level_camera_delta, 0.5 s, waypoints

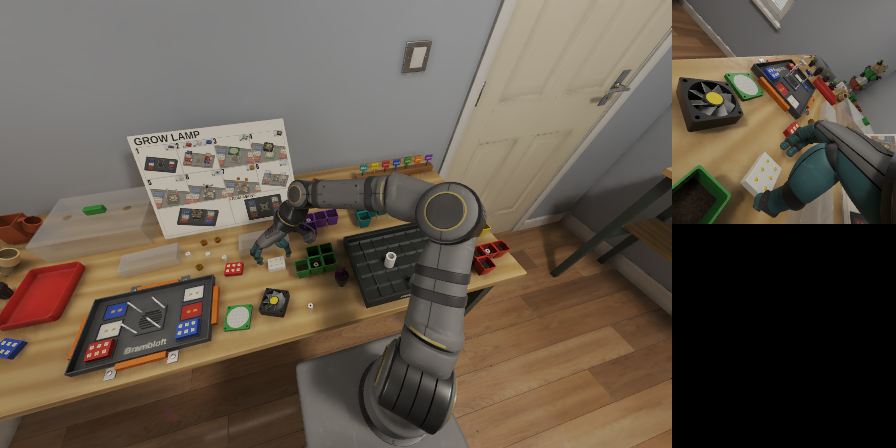R -168 562 387, 1 100 0, -96 0 -27, 60, tips 13 3 104, 18 76 105, 4 76 105. Base. Camera 604, 0 74 67, 100 0 0

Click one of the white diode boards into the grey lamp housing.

R500522500500500500501t500499500i500500500m500500500 B500500500
